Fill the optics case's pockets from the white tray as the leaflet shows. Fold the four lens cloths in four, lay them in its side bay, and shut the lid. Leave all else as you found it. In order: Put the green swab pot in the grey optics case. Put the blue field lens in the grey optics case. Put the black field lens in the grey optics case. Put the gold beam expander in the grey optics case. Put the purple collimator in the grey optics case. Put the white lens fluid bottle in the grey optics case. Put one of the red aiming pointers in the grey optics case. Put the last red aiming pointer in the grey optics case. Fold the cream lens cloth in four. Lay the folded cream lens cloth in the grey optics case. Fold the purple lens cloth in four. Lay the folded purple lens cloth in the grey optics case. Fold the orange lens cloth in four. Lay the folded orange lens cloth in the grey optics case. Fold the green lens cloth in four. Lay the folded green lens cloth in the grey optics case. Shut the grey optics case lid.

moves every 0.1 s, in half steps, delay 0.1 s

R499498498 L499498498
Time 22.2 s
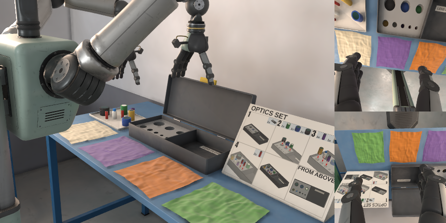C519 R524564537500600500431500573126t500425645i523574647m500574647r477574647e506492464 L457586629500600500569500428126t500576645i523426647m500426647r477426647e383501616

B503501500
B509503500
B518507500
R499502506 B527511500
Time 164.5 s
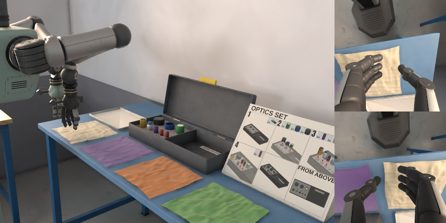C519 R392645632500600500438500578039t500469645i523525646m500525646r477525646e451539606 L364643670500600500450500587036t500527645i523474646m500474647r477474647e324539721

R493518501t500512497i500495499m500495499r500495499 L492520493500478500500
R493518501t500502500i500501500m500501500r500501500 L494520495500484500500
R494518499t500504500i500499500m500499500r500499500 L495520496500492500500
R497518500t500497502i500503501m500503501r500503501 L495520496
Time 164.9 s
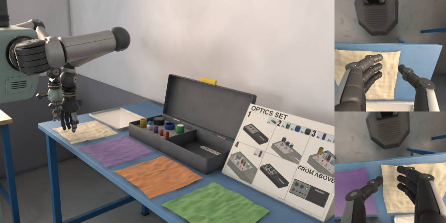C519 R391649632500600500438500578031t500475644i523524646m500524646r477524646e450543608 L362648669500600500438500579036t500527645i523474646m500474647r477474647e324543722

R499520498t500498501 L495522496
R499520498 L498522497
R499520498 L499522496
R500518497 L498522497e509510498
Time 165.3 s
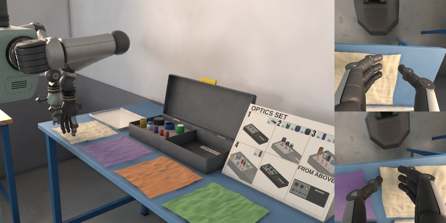C519 R390653632500600500438500578035t500473645i523526647m500526647r477526647e449547609 L361653669500600500438500579036t500527645i523474646m500474647r477474647e325547722

R500514497e502520499 L499518498e504508499
R498510497 L500510497
L500504497
hold
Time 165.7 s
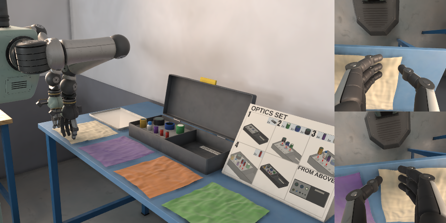C519 R390657632500600500438500578035t500473645i523526647m500526647r477526647e450550609 L361656669500600500438500579036t500527645i523474646m500474647r477474647e326549722

hold
R500500497
hold
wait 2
L501500494
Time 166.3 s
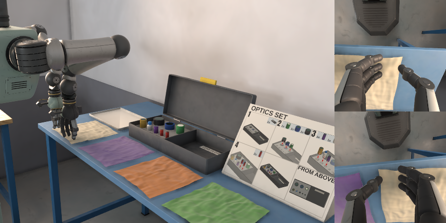C519 R390657632500600500438500578035t500473645i523526647m500526647r477526647e450550609 L362656669500600500438500579036t500527645i523474646m500474647r477474647e326549722

R500500497
L500498497
hold
hold
R499504498503500500500 L498504497499500498500
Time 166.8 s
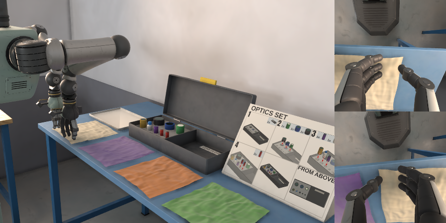C519 R390657632500600500438500578035t500473645i523526647m500526647r477526647e450550609 L362656669500600500438500579036t500527645i523474646m500474647r477474647e326549722

R499508498504500502500 L496510498498498497500
R499512496505500504500 L496514498496498495500
R499514496506500505500 L496514498494500495500
R498516497 L498514497
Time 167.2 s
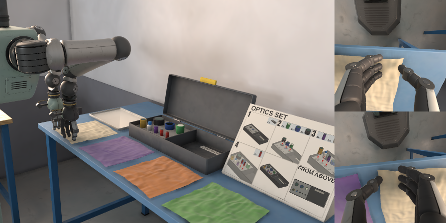C519 R390659632498600502438497578035t500473645i523526647m500526647r477526647e451552607 L361659669502600498438503578036t500527645i523474646m500474647r477474647e323551723

R499514498 L498514497
R499508498 L500510497
R499504498 L500506497
R499502498
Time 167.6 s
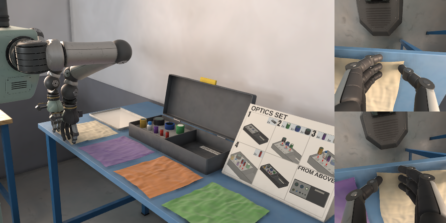C519 R390662632497600504438495578035t500473645i523526647m500526647r477526647e452555606 L361662669503600496438505578035t500527645i523474646m500474647r477474647e321554723

hold
hold
R499504498 L500504497t500501501
R499506498 L500506497
Rt500499501
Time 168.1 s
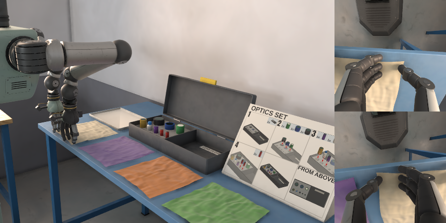C519 R390662632497600504438495578035t500473645i523526647m500526647r477526647e452555606 L361662669503600496438505578035t500527645i523474646m500474647r477474647e321554723

hold
R499506498 Lt500502501
Rt500498501
hold
R499506498499500498500 L500506497501500502500
